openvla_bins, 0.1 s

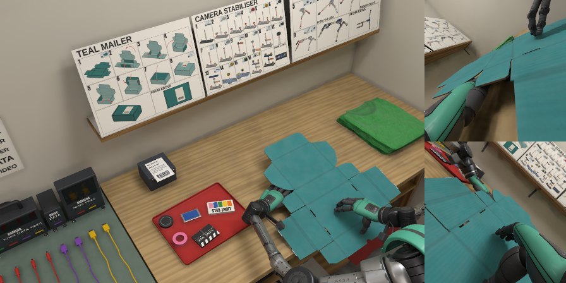R 504 288 1417, -19 53 83, -69 -67 28, 96, tips 15 -10 123, 21 106 124, 4 106 125, -13 107 122, -28 104 102. L 262 260 1526, 28 45 85, -57 79 -24, 29, tips 56 -104 74, 26 -144 97, 4 -153 102, -18 -145 97, -39 -121 88. Base. Camera 2019, -2 -75 -66

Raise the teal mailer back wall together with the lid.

128 127 128 120 132 123 255 128 127 128 128 128 128 128 128 128 128 128 128 128 128 128 128 128 128 128 128 128 79 128 128 128 128 128 128 128 128 128 128 128 128 128 128 128 128 128 128
